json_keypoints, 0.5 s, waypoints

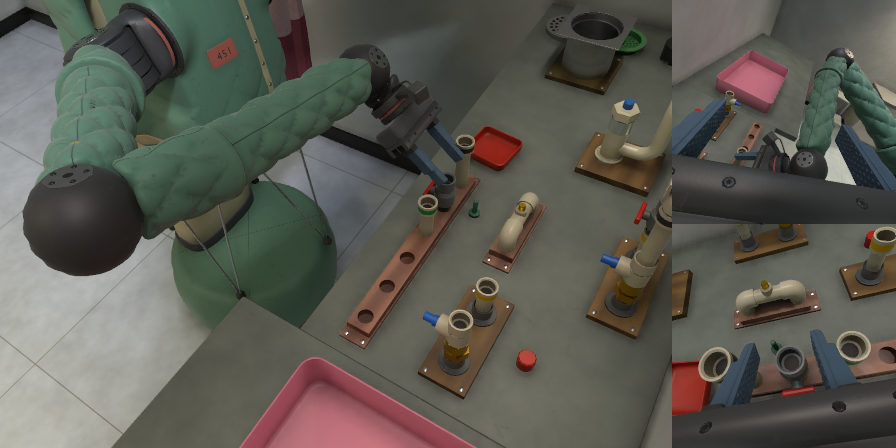R 680 -80 123, 77 0 -64, 0 -100 0, 52. L 642 41 452, 12 -96 -26, -97 -17 18, 110. Base. Camera 954 -723 817, -40 49 -77, 83 56 -8
{"right": {"points": [588.0, -80.4, 199.4, 680.3, -44.5, 122.8, 680.1, -116.4, 122.6]}, "left": {"points": [627.7, 156.3, 483.8, 578.8, 30.4, 464.4, 704.7, 52.3, 440.4]}, "base": [0.0, 0.0, 0.000]}

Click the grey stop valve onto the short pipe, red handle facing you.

{"right": {"points": [602.8, -81.8, 156.8, 695.1, -45.9, 80.1, 694.9, -117.8, 79.9]}, "left": {"points": [627.9, 156.0, 483.7, 579.0, 30.1, 464.1, 704.9, 52.0, 440.3]}}
